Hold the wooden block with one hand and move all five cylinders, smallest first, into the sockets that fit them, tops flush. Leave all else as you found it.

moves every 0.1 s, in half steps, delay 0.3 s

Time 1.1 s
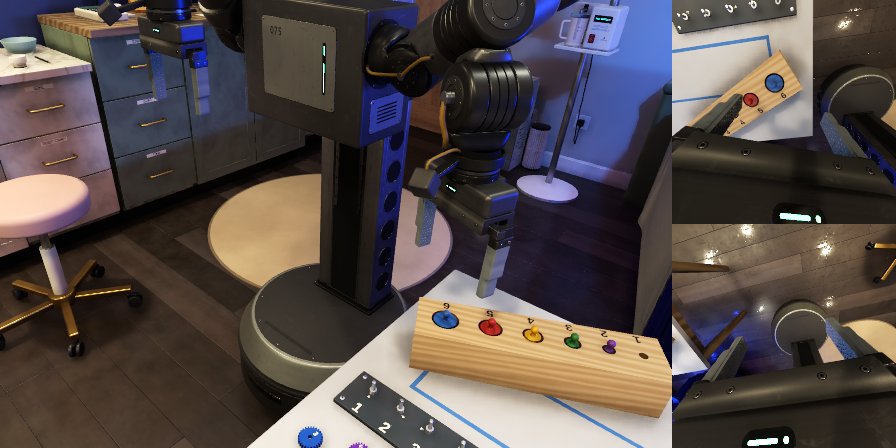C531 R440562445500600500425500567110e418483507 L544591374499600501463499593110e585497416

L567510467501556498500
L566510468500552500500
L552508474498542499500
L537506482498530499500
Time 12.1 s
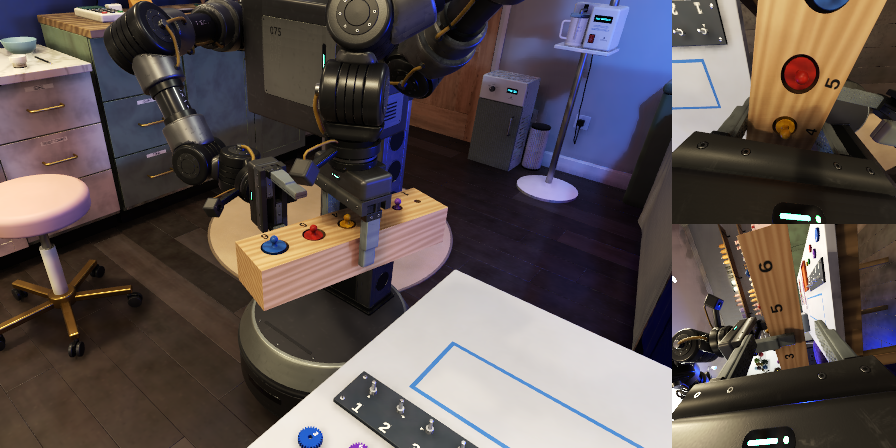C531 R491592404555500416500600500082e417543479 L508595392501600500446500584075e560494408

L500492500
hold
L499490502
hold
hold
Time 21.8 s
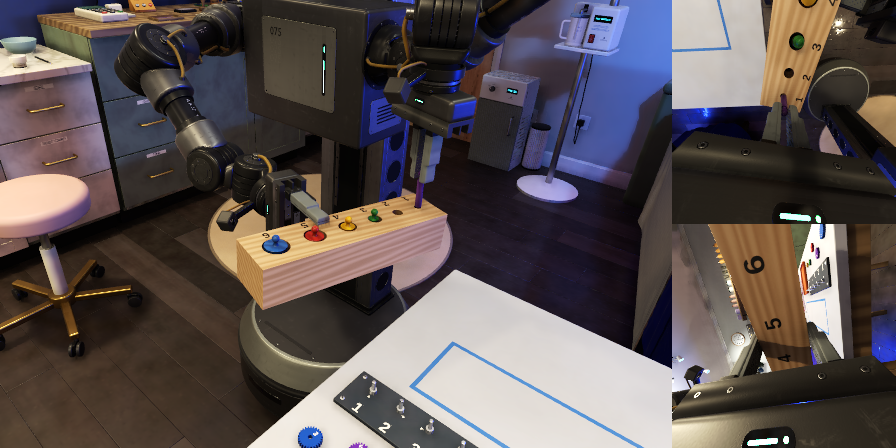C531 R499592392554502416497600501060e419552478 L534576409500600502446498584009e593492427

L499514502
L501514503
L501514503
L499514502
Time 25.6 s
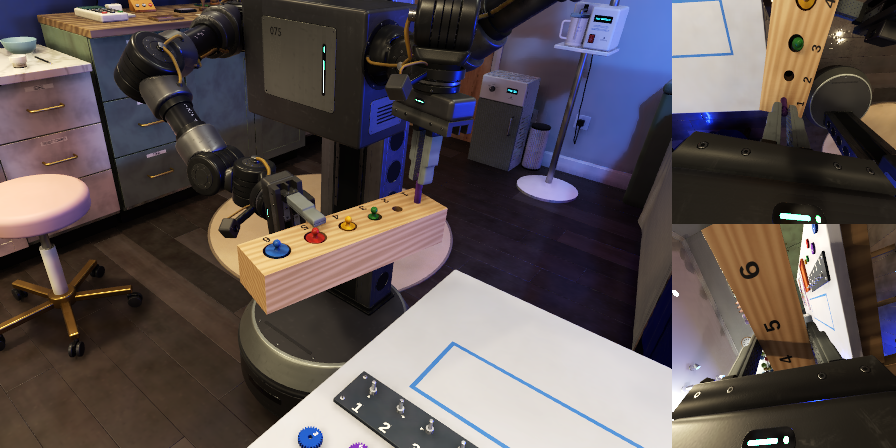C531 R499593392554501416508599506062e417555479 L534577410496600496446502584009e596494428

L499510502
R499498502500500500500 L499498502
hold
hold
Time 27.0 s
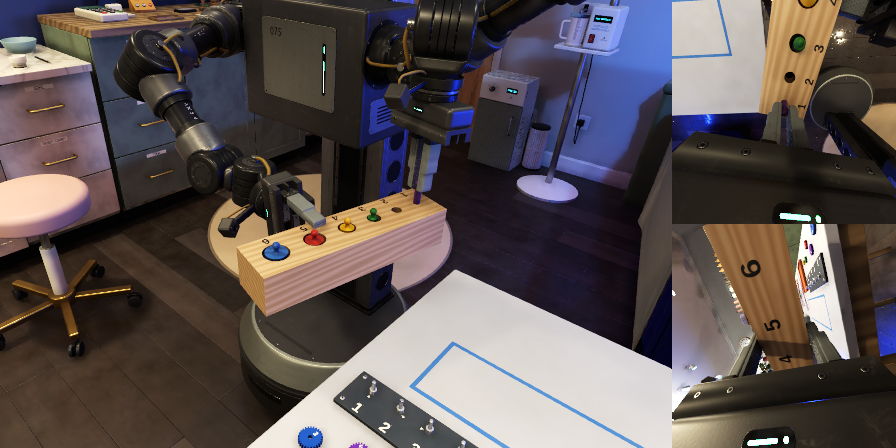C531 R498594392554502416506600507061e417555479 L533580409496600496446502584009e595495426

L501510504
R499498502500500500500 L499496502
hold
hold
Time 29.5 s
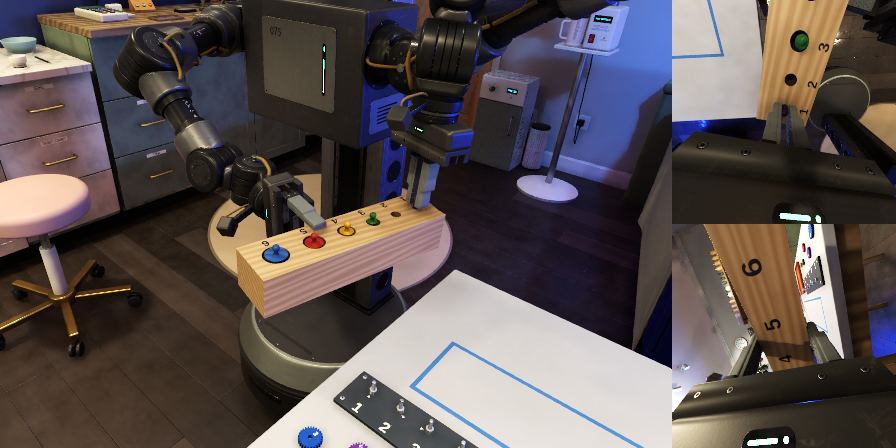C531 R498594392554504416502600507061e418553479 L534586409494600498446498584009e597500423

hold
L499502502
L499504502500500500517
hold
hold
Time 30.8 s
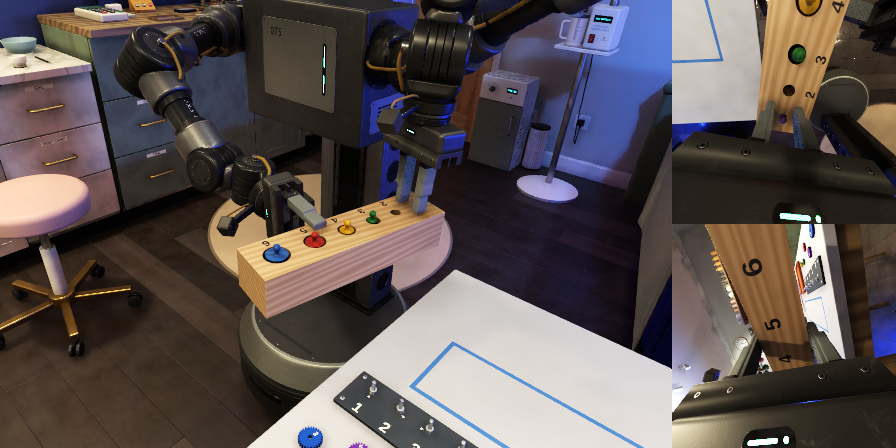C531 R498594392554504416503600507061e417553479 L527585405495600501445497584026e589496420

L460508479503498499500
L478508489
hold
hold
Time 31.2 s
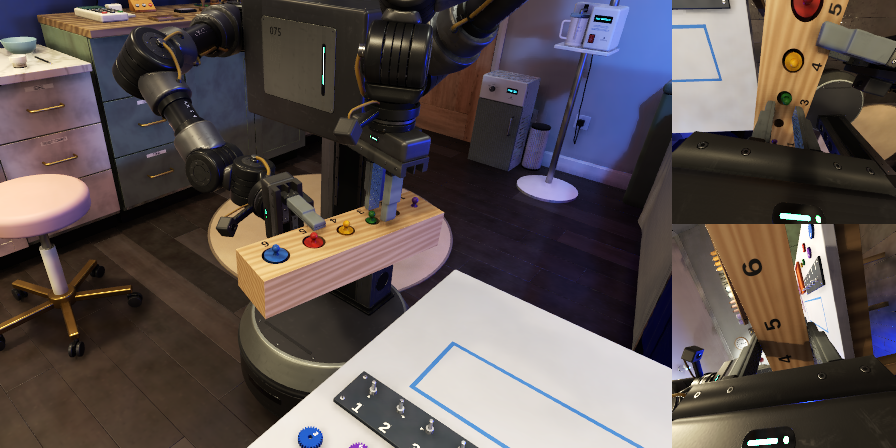C531 R498594392554504416503600507061e417553479 L517586400498600503444496583026e574491415

hold
L499500502500500500483
hold
hold
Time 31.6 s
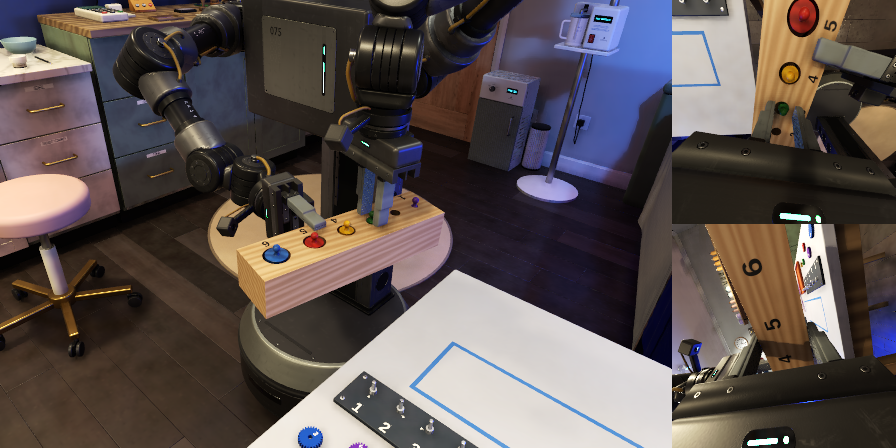C531 R498594392554504416503600507061e417553479 L516586399498600503444496583026e573491414

hold
hold
hold
hold
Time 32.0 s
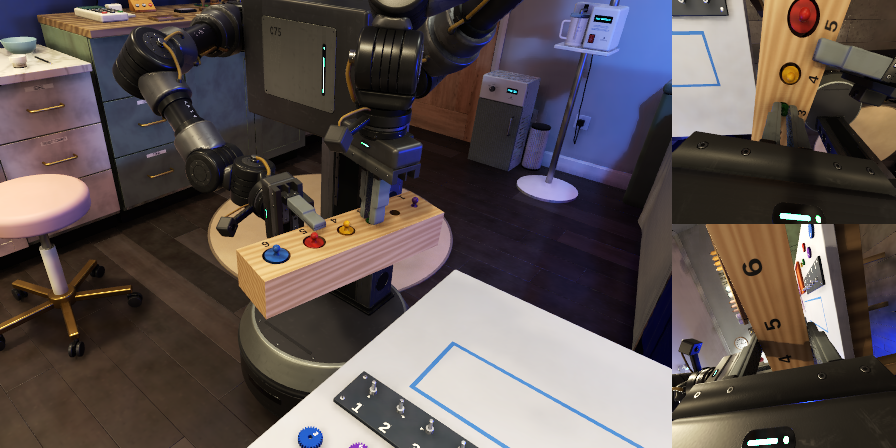C531 R498594392555504416503600507061e417553479 L516587399498600503444496583009e573491414

hold
L501480503
L502460501
L500440500
L503434503
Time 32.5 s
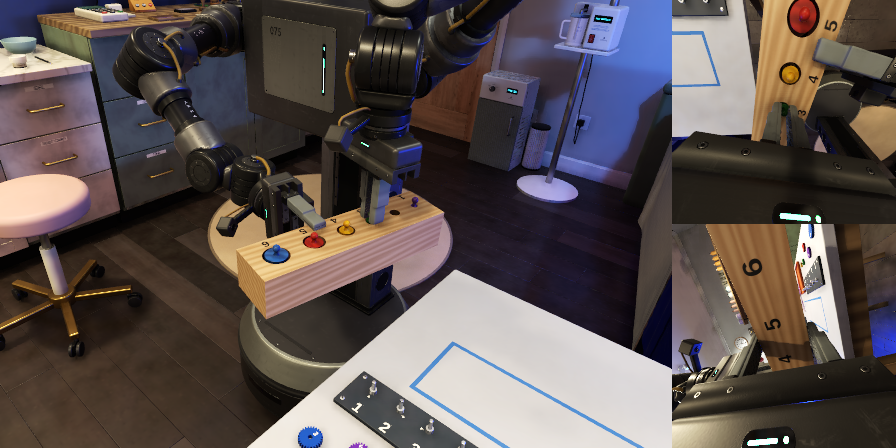C531 R498594392554504416503600507061e417553479 L516586399498600503444496583009e573491415

L517450512
L533472521
L542494526
L540502525
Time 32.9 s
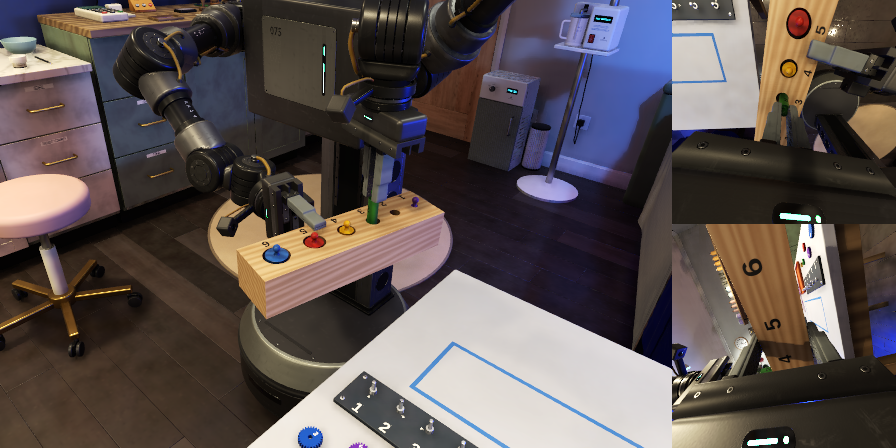C531 R498594392554504416503600507061e417553479 L517575399498600503444496583009e576486421

L526506519
L510504509
hold
hold
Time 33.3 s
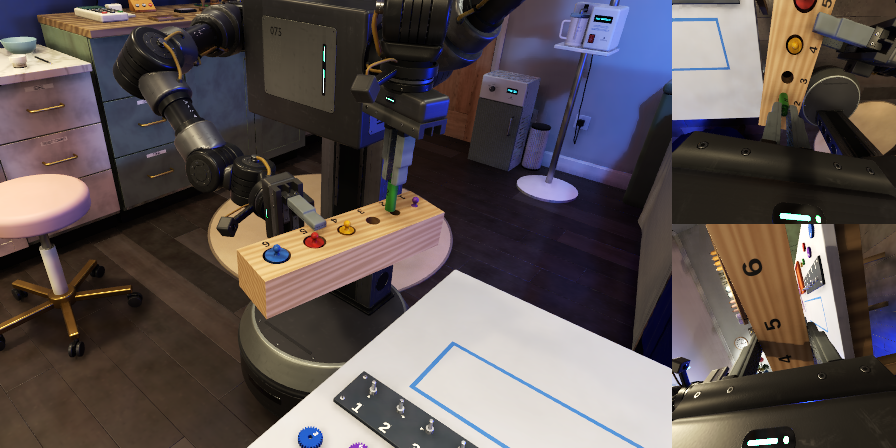C531 R498594392554504416503600507061e417553479 L525574404498600503444496583009e584488424

L501498503
hold
hold
hold
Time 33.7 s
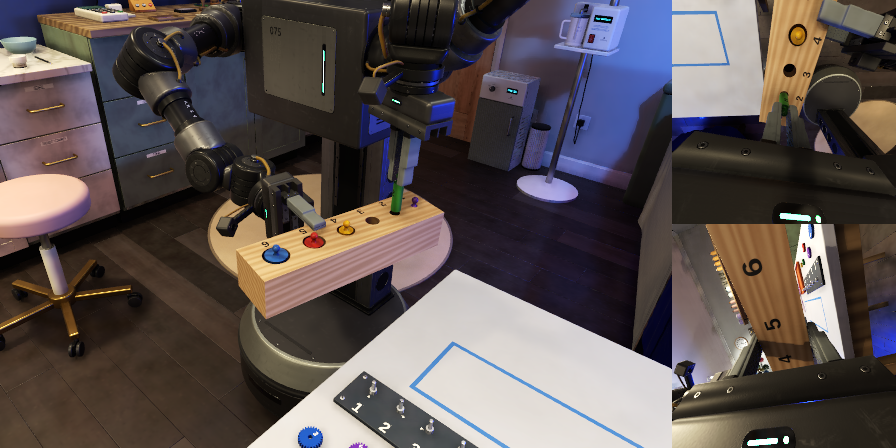C531 R498594392554504416503600507061e417553479 L525574404498600503444496583009e584488424

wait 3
L499502502501500503500
L497504501503500503500
hold
hold
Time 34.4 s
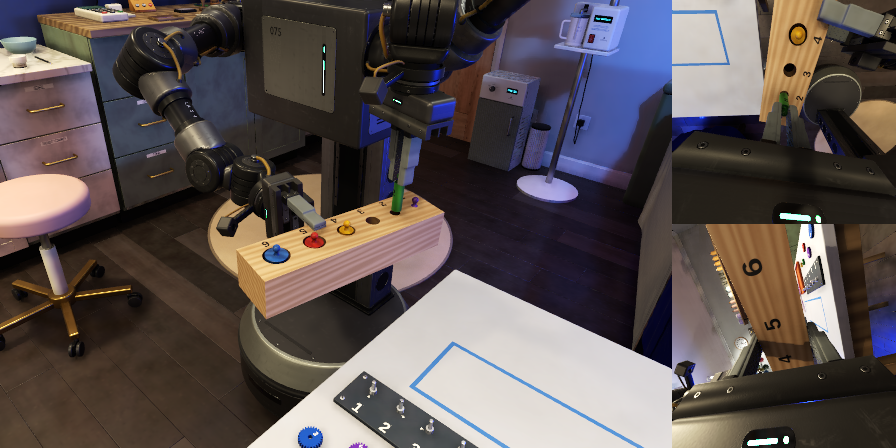C531 R498594392554504416503600507061e417553479 L526574404498600503444496583009e585488424

hold
hold
hold
hold
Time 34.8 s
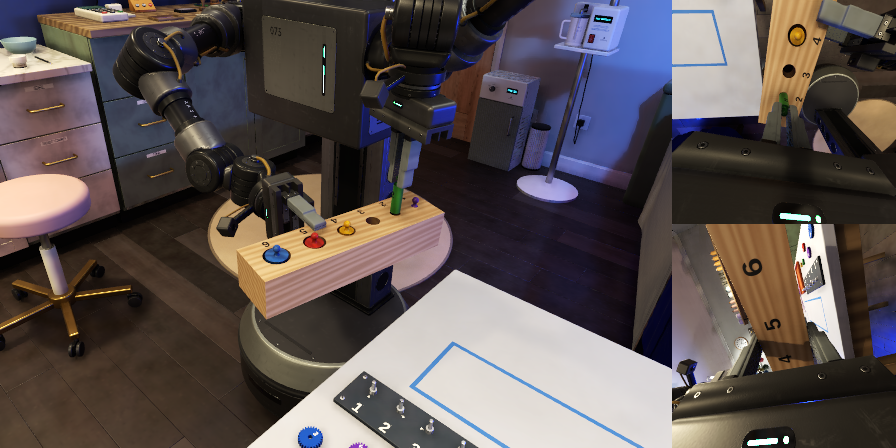C531 R498594392554504416503600507061e417553479 L525575404497600505444494583009e585489423

L501500503
L501502504
L499506504
L499510502
L499510502
L499510502
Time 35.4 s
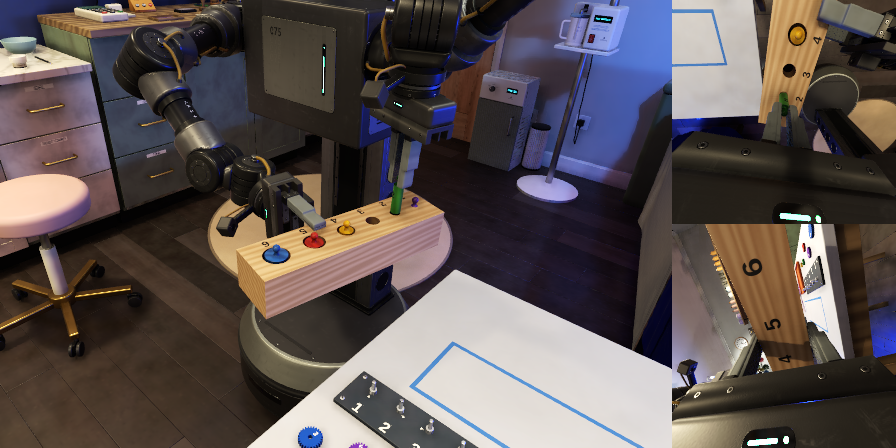C531 R498594392554504416503600507061e417553479 L525575404497600505444494583009e585490423

L499508502
L501508503
L501510503
L499510504
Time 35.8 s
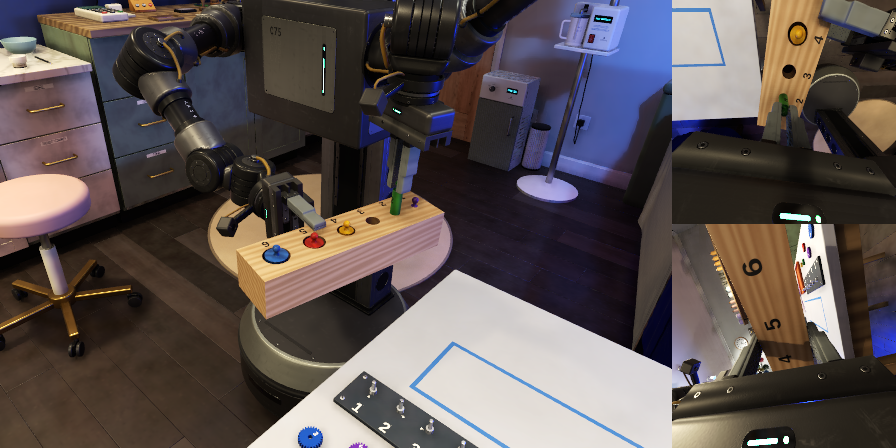C531 R498594392554504416503600507061e417553479 L525578404497600505444494583009e585491422

L499510504
L499510502
L499510502
L499510502
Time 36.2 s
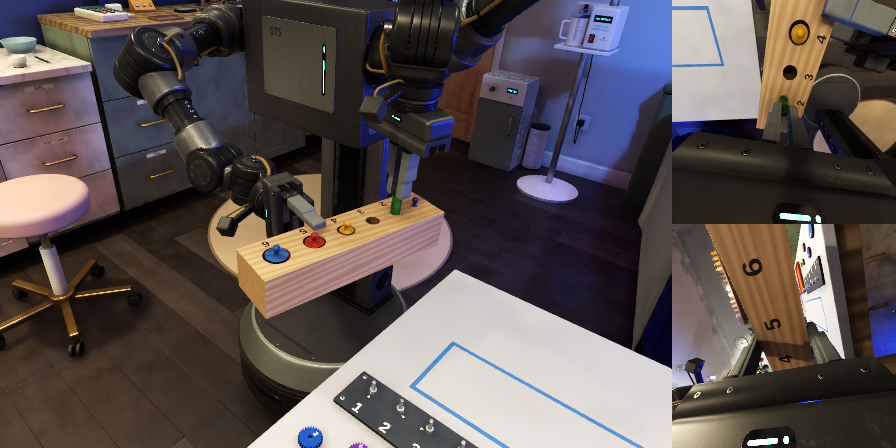C531 R498594392555504416503600507061e417553479 L525580405497600505444494583009e585492421

L499508502
L499508504
L499510504
L499510502
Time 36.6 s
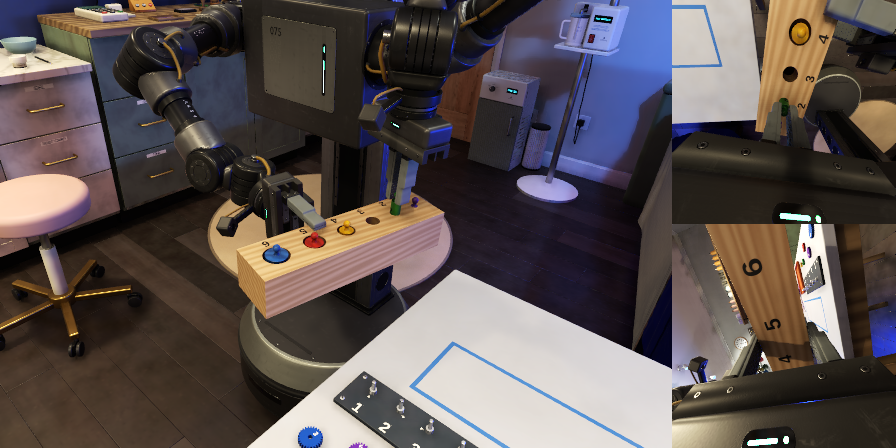C531 R498594392554504416503600507061e417553479 L525582405497600505444494583009e585493420

L499510502
L499510502
L501510504
L501508504
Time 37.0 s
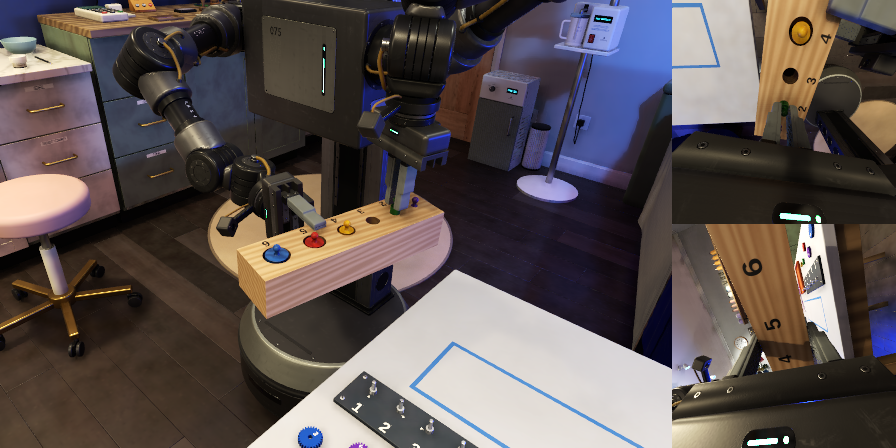C531 R498594392554504416503600507061e417553479 L525584405497600505444494583009e584494419

hold
hold
L499500502
hold
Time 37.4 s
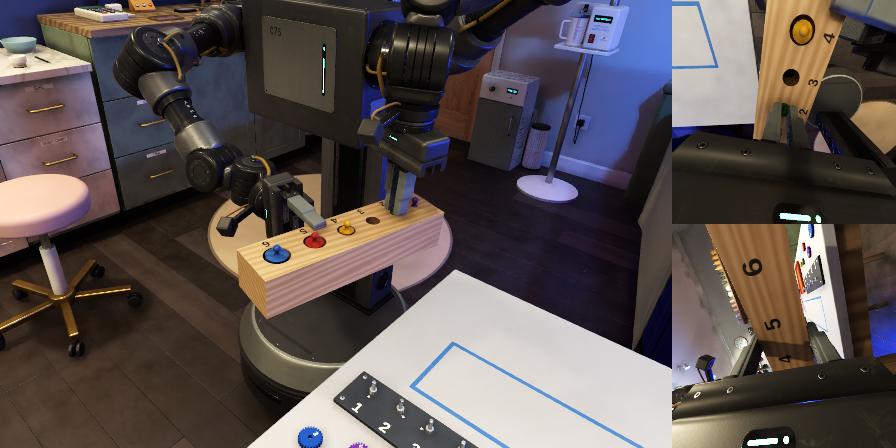C531 R498594392555504416503600507061e417553479 L525586405497600505444494583009e584495418

hold
L499498502500500500517
hold
hold
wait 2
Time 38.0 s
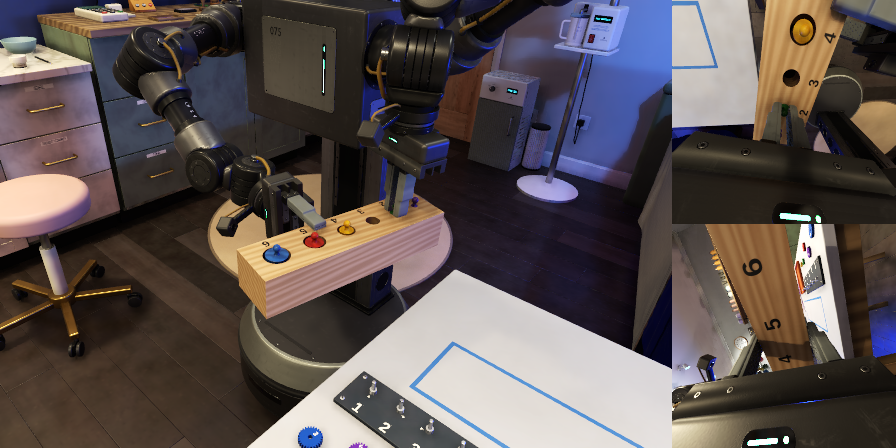C531 R498594392554504416503600507061e417553479 L525587405497600505444494583026e584495418

hold
L493496496
L479490487
L460486475498500499500
L442488463498498499500
L435494459498498499500
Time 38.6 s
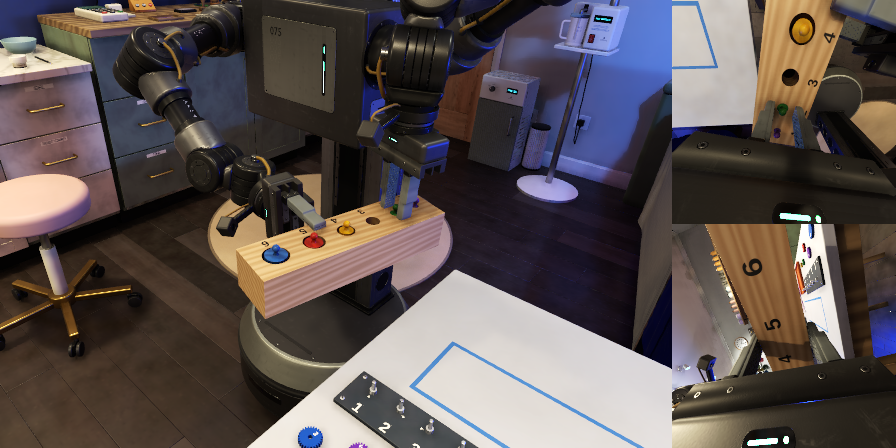C531 R498594392554504416503600507061e417553479 L523586403497600505444494583026e582494417

L439502460498498499500
L451508468
L470508482
L485506493497500501500
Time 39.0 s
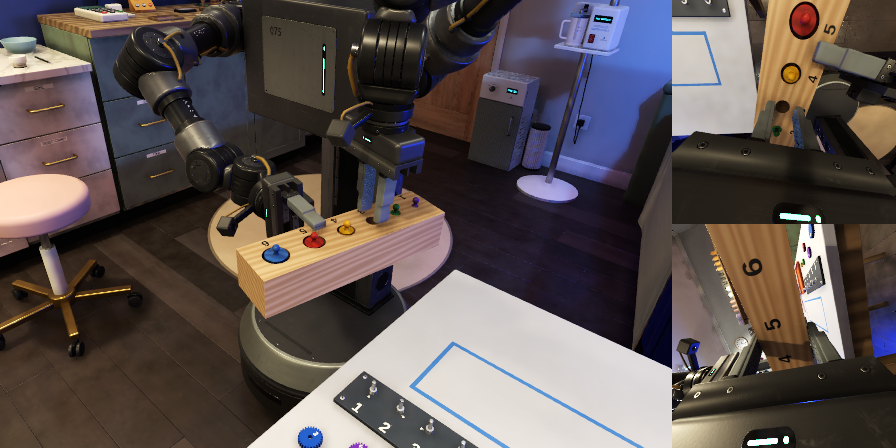C531 R498594392554504416503600507061e417553479 L511585395498600504443495582026e568490413

hold
hold
hold
L499498502500500500482
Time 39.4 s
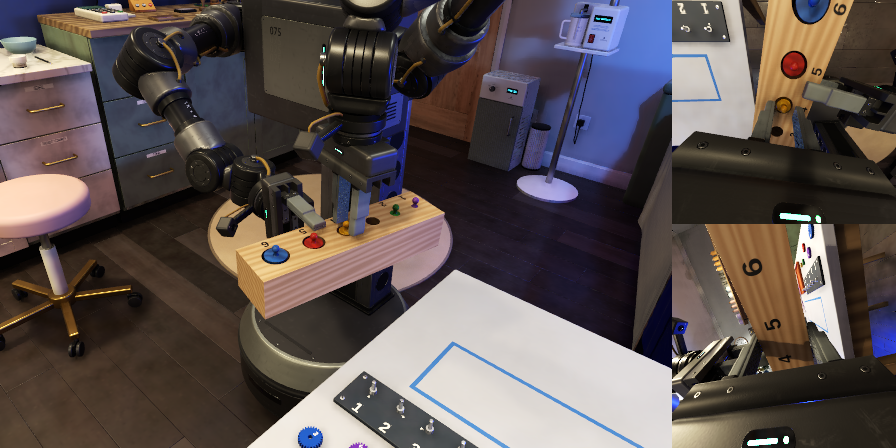C531 R498594392554504416503600507061e417553479 L507586392497600503443496582026e563490412

hold
hold
hold
hold
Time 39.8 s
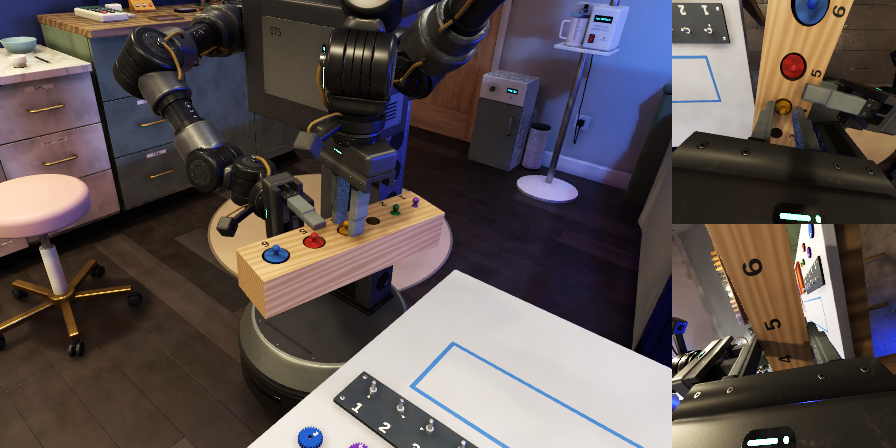C531 R498594392554504416503600507061e417553479 L507586392497600503443496582017e563490412

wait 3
L502480501
L502460501e508488513
L500440500e515492511
L504434501e517492514
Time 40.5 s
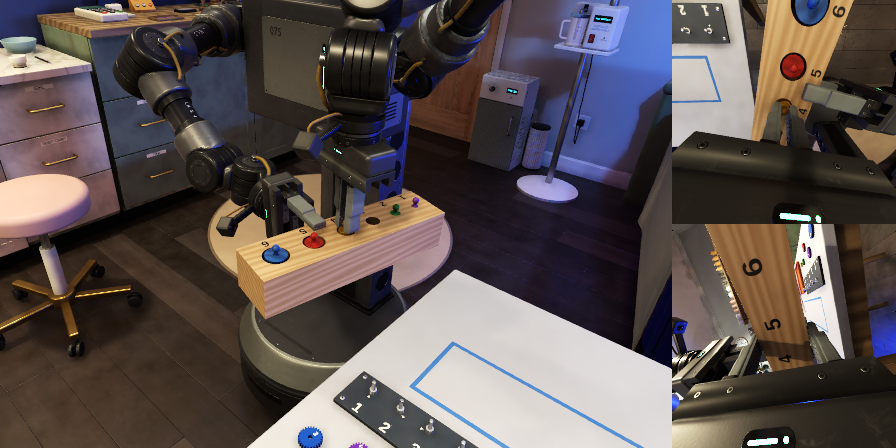C531 R498594392554504416503600507061e417553479 L507585392497600503443496582009e563490412

L519450512e526492517
L536474526
L542494532
L541502530
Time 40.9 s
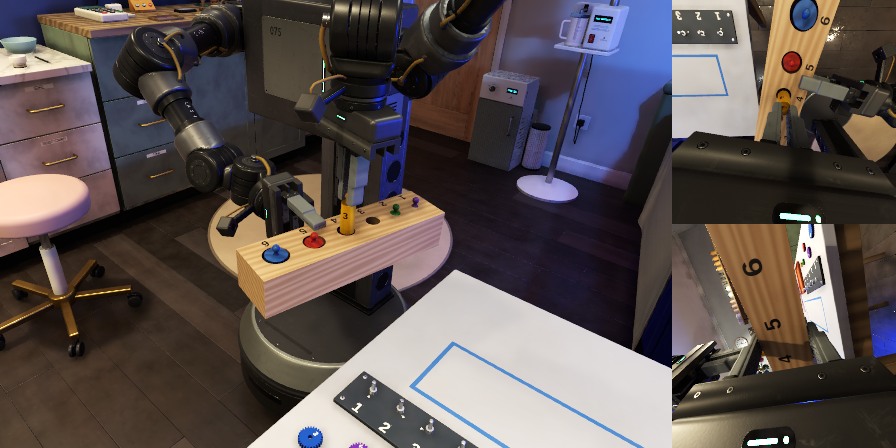C531 R498594392554504416503600507061e417553479 L509574393497600503443496582009e568488415

L528504519
L512504510
hold
hold
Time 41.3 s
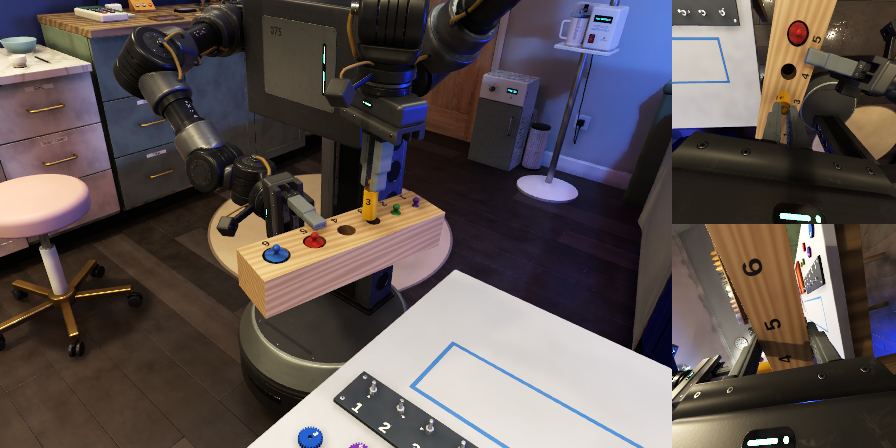C531 R498594392554504416503600507061e417553479 L517573398497600503443496582009e576489418

hold
L501498503
hold
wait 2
L499500502
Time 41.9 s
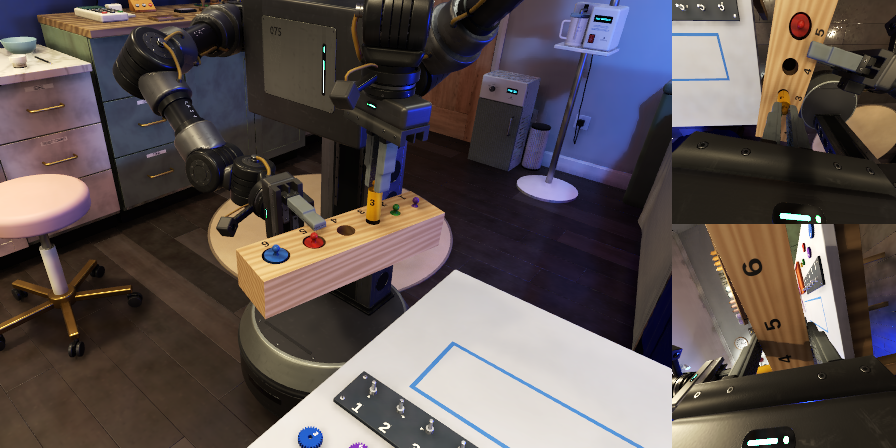C531 R498594392554504416503600507061e417553479 L517574398497600503443496582009e577489418

L499502502
L499506502
L499508502
L501510503
L501510503501500503500
L501510503503500503500
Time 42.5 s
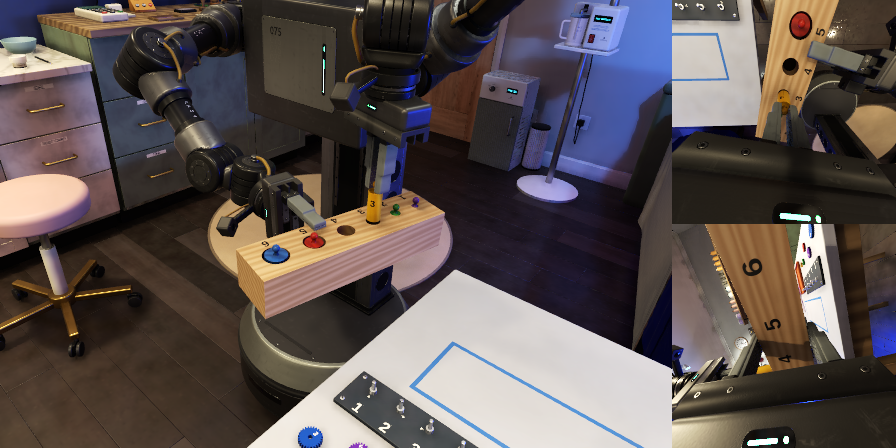C531 R498594392554504416503600507061e417553479 L517575398497600503443496582009e577490417

L500510500
L499510502
L499510502
L499510502
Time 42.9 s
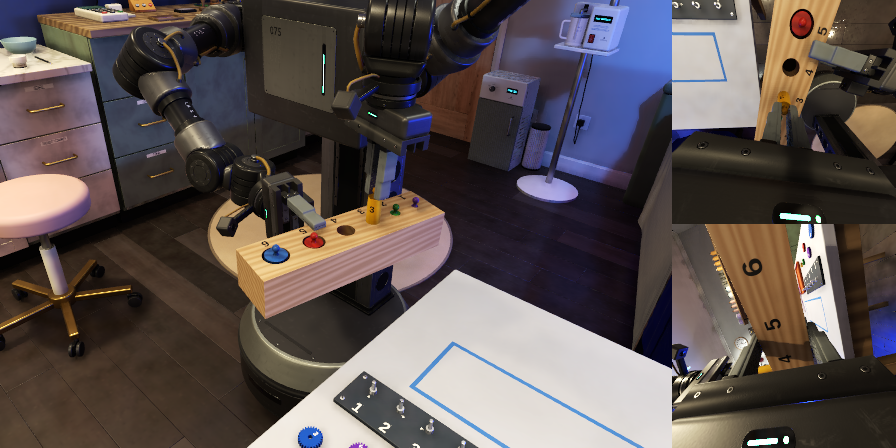C531 R498594392554504416503600507061e417553479 L517577398496600504443494582009e578492416

L499510502
L501508504
L501508504
L499510502
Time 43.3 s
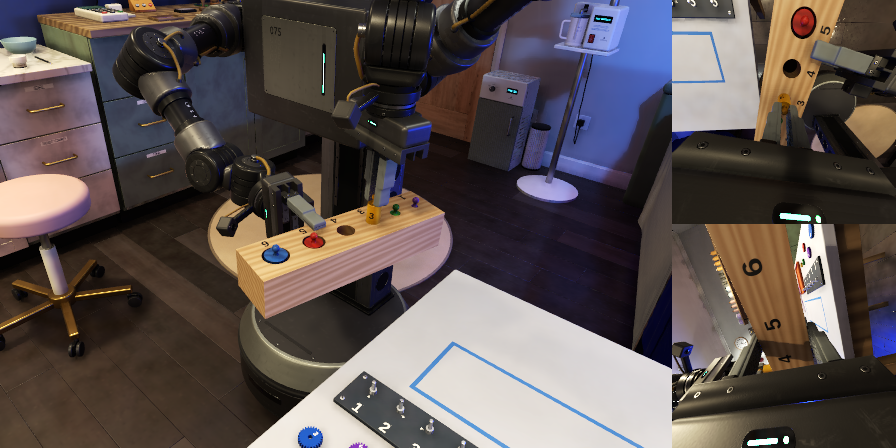C531 R498594392554504416503600507061e417553479 L517580398496600505443494582009e577493415

L499510502
L499510502
L499510502
L499510502
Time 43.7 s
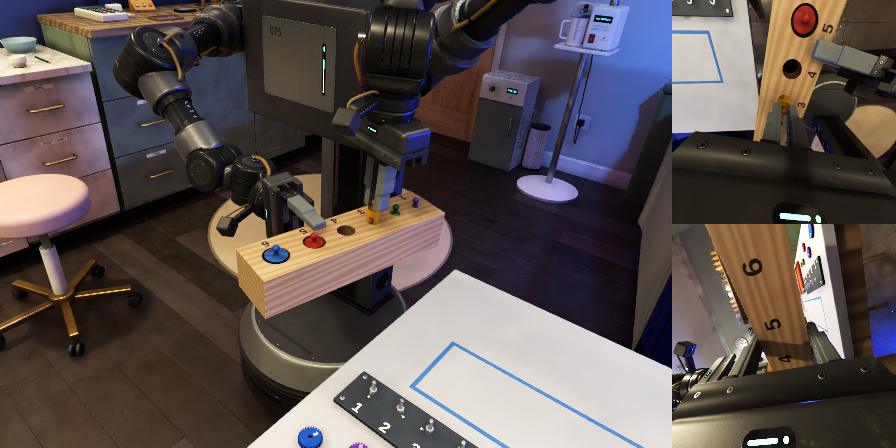C531 R498594392554504416503600507061e417553479 L517582398496600505443494582009e577494414

L499508502
L499510504
L501510504
L501508503
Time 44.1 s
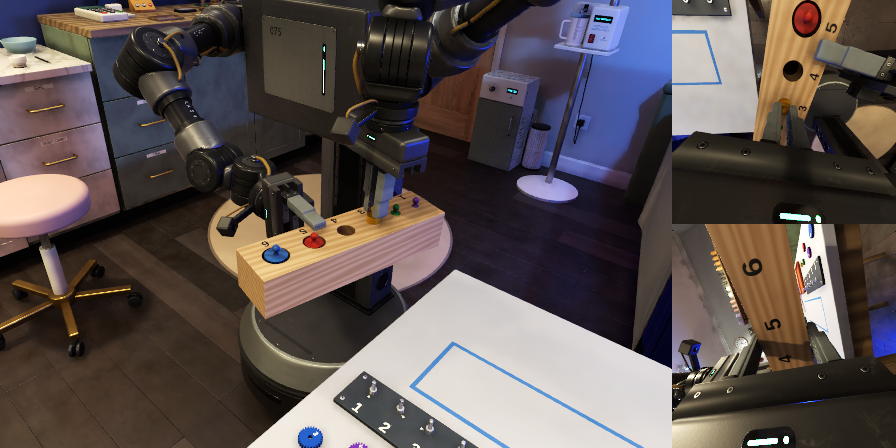C531 R498594392554504416503600507061e417553479 L517584398496600505443494582009e577495413

L499502502
hold
hold
L499498502500500500517
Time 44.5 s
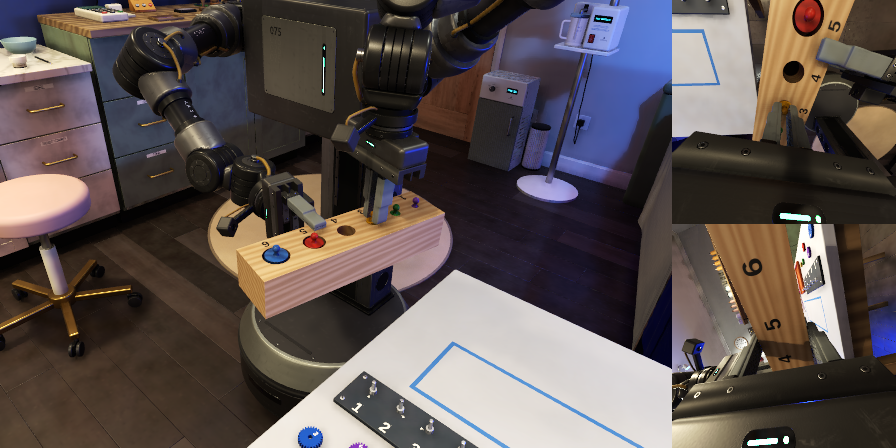C531 R498594392555504416503600507061e418553479 L517586399496600505443494582009e577496413

hold
hold
hold
hold
hold
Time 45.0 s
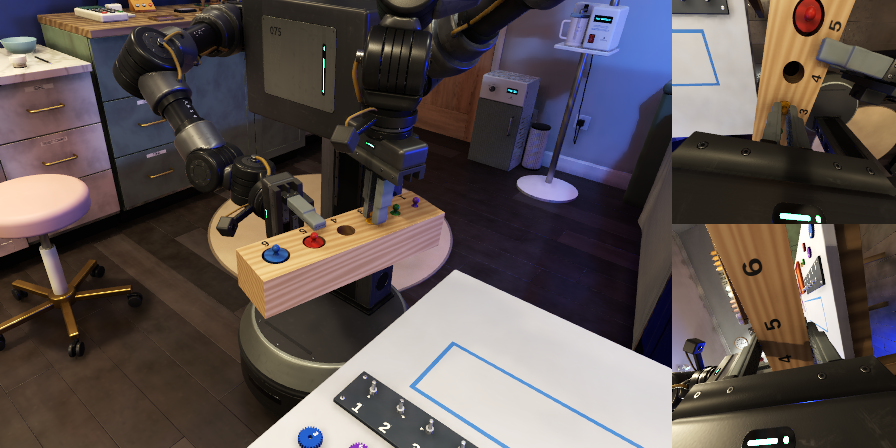C531 R498594392554504416503600507061e417553479 L517586399496600505443494582019e577496413

L491492495
L476482484
L453476469
L429478453499500497500
L418486447499502497500
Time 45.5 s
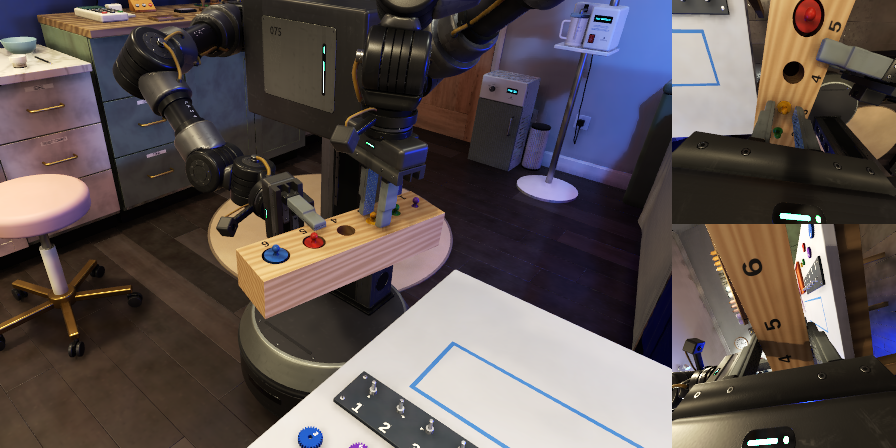C531 R498594392554504416503600507061e417553479 L515585397496600505443494582026e574494412

L423496451499502497500e414504475
L446506464e441520473
L472518483498500499500e469520480
L489520495
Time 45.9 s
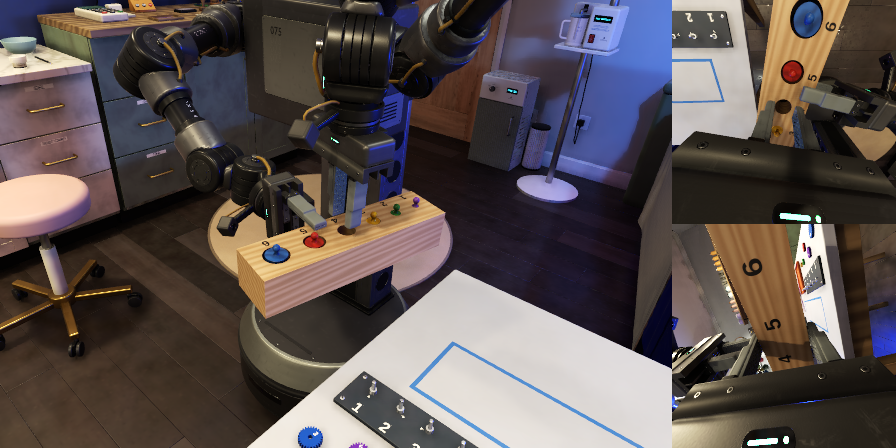C531 R498594392554504416503600507061e417553479 L502582388497600505443495582026e556491409

L497518501
L499514504
hold
hold
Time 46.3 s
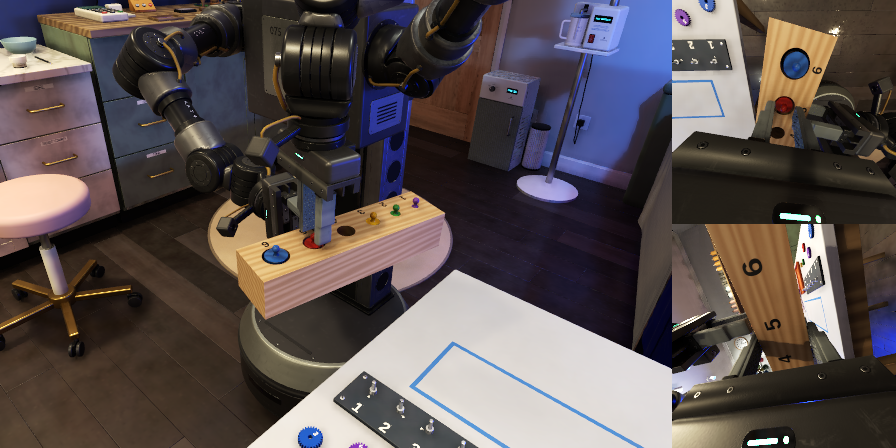C531 R498594392554504416503600507061e418553479 L496585384498600504443496582026e552495406

hold
L499498502500500500482
hold
hold
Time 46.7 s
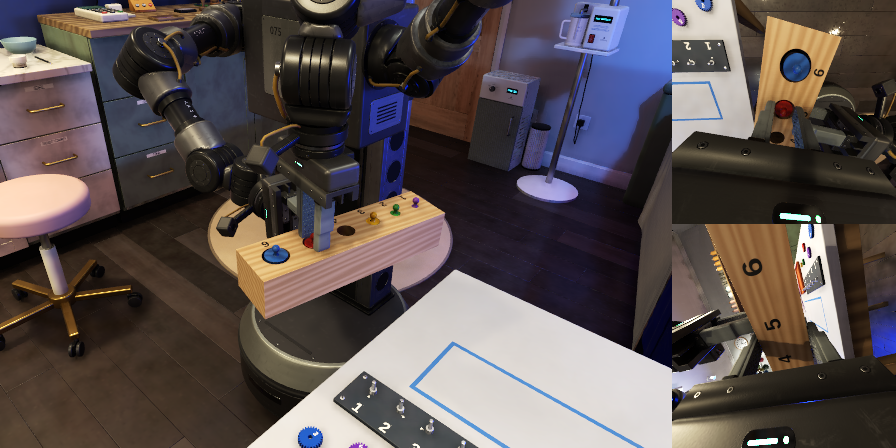C531 R498594392554504416503600507061e417553479 L496587384498600504444496582026e552495405

hold
hold
hold
hold
